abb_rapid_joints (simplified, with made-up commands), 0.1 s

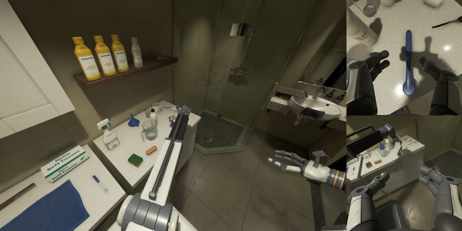R joints 20 102 53 67 -98 22, 550 -112 1201, 26 88 -41, 91 -36 -20, 64, tips 0 -41 146, 12 40 147, -12 40 147. L joints 24 88 212 -30 -63 129, 680 568 982, 21 58 -79, 84 -52 -16, 64, tips 0 41 145, 12 -40 146, -12 -40 146. Torso joints 690. Camera 29 55 1673, 61 50 -62, 63 -77 0
T_ROB_R: MoveAbsJ [19.8,102.4,53.5,67.2,-98.0,22.4], v10, fine, tool0;
T_ROB_R: g_MoveTo 63.9;
T_ROB_R: Set_thumb [0.0,-41.2,145.9];
T_ROB_R: Set_index [11.5,39.7,146.8];
T_ROB_R: Set_middle [-11.5,39.7,146.8];
T_ROB_L: MoveAbsJ [23.9,87.8,211.8,-30.2,-62.7,129.1], v10, fine, tool0;
T_ROB_L: g_MoveTo 64.4;
T_ROB_L: Set_thumb [0.0,41.5,145.1];
T_ROB_L: Set_index [11.5,-40.1,146.4];
T_ROB_L: Set_middle [-11.5,-40.1,146.4];
Set_torso [689.7];

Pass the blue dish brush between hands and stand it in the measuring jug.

T_ROB_R: g_MoveTo 63.8;
T_ROB_R: Set_thumb [0.0,-41.0,145.9];
T_ROB_R: Set_index [11.5,39.8,146.9];
T_ROB_R: Set_middle [-11.5,39.8,146.9];
T_ROB_L: MoveAbsJ [23.9,86.8,215.3,-30.4,-61.8,129.6], v150, fine, tool0;
T_ROB_L: g_MoveTo 47.3;
T_ROB_L: Set_thumb [0.0,29.4,145.1];
T_ROB_L: Set_index [11.5,-28.1,146.4];
T_ROB_L: Set_middle [-11.5,-28.1,146.4];
